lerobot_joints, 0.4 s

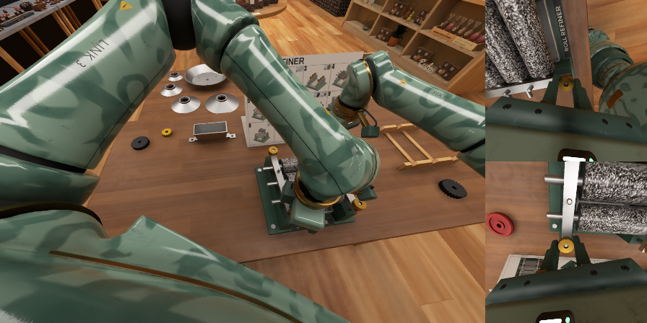R joints 92 17 -84 75 -134 113 152, 557 -73 939, -1 0 -100, -75 66 0, 27. L joints 118 1 -109 118 121 -78 50, 306 -33 940, 0 1 -100, -99 -11 0, 26. Torso joints 295. Base. Camera 150 29 1320, 53 23 -82, 40 -92 0
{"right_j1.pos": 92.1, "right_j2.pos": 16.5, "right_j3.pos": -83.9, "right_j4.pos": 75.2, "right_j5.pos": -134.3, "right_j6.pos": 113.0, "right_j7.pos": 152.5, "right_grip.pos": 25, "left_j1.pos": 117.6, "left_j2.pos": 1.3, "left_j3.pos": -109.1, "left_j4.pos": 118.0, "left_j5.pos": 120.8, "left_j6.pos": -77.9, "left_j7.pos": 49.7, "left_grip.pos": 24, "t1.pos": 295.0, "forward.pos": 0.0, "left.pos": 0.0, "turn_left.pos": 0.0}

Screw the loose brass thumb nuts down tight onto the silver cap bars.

{"right_j1.pos": 91.9, "right_j2.pos": 16.6, "right_j3.pos": -83.7, "right_j4.pos": 75.4, "right_j5.pos": -134.4, "right_j6.pos": 113.0, "right_j7.pos": 153.5, "right_grip.pos": 0, "left_j1.pos": 109.8, "left_j2.pos": 3.5, "left_j3.pos": -103.3, "left_j4.pos": 118.0, "left_j5.pos": 119.6, "left_j6.pos": -88.5, "left_j7.pos": 5.9, "left_grip.pos": 0, "t1.pos": 295.1, "forward.pos": 0.0, "left.pos": 0.0, "turn_left.pos": 0.0}
